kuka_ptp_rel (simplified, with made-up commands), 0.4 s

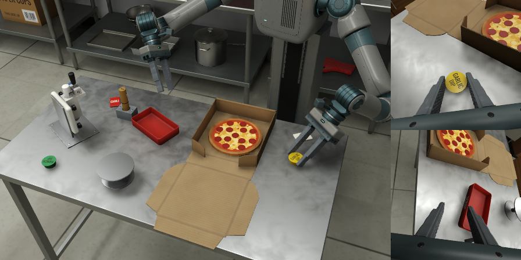R joints 55 36 -32 102 -105 88 -55, 690 -165 96, 32 55 -77, 90 6 42, 54. L joints 27 45 -4 110 -119 87 -7, 661 384 22, 57 -32 -76, -49 -87 0, 48. Torso joints 636. Base. Camera 1592 755 1030, -56 -49 -67, -62 78 -5

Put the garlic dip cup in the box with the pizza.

R: PTP_REL {A1 -3.34, A2 3.35, A3 5.96, A4 -5.23, A5 1.80, A6 -2.46, A7 5.58}
R: GRIP(59.8)
L: PTP_REL {A1 4.98, A2 1.43, A3 0.83, A4 1.63, A5 3.04, A6 5.46, A7 2.84}
L: GRIP(46.6)
